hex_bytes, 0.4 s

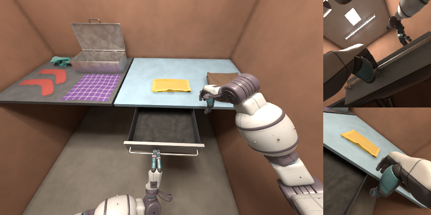R 244 454 421, 0 100 6, -1 -6 100, 75, tips 21 10 153, 30 106 155, 6 106 154. L -21 643 211, 4 3 100, 0 100 -3, 6, tips 21 -48 151, 24 -75 152, 6 -74 153. Base. Head 3 49. Camera 1406, 0 75 66, 100 0 0

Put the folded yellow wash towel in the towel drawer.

8008008008008008005F1800800800800800800800800800800800800800800800CFE7FE87E81782A7BC81C7FE7C780F800800800800800
